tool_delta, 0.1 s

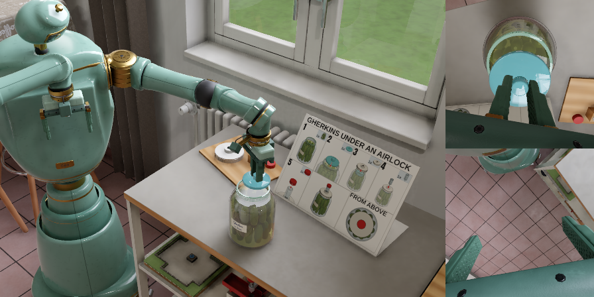R -456 854 1313, 0 100 0, 94 0 34, 110. L 104 946 1222, 1 100 0, -41 1 91, 21. Base. Camera 1177, 0 57 82, 100 0 0

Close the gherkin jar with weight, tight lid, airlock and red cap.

R500500500 L507498503500500500490 B500500500
